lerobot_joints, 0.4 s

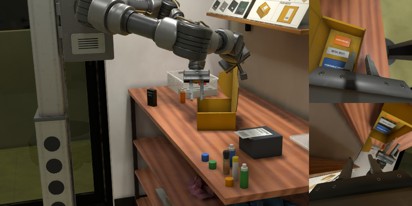R joints 73 45 -86 101 -22 6 31, 603 -98 1058, 33 84 -44, -81 1 -58, 45. L joints 82 26 -112 96 -41 7 -121, 485 75 892, -11 -48 -87, -98 18 2, 30. Torso joints 817. Base. Camera 69 -1836 1406, 12 96 -26, 99 -13 -3
{"right_j1.pos": 72.7, "right_j2.pos": 45.0, "right_j3.pos": -86.2, "right_j4.pos": 100.6, "right_j5.pos": -22.4, "right_j6.pos": 6.3, "right_j7.pos": 31.1, "right_grip.pos": 41, "left_j1.pos": 82.2, "left_j2.pos": 26.3, "left_j3.pos": -111.7, "left_j4.pos": 96.4, "left_j5.pos": -41.1, "left_j6.pos": 6.8, "left_j7.pos": -121.1, "left_grip.pos": 27, "t1.pos": 817.3, "forward.pos": 0.0, "left.pos": 0.0, "turn_left.pos": 0.0}

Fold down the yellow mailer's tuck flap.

{"right_j1.pos": 71.5, "right_j2.pos": 44.0, "right_j3.pos": -85.7, "right_j4.pos": 99.4, "right_j5.pos": -21.3, "right_j6.pos": 6.6, "right_j7.pos": 31.8, "right_grip.pos": 41, "left_j1.pos": 81.7, "left_j2.pos": 25.8, "left_j3.pos": -112.1, "left_j4.pos": 95.1, "left_j5.pos": -40.2, "left_j6.pos": 7.5, "left_j7.pos": -124.5, "left_grip.pos": 27, "t1.pos": 817.1, "forward.pos": 0.0, "left.pos": 0.0, "turn_left.pos": 0.0}
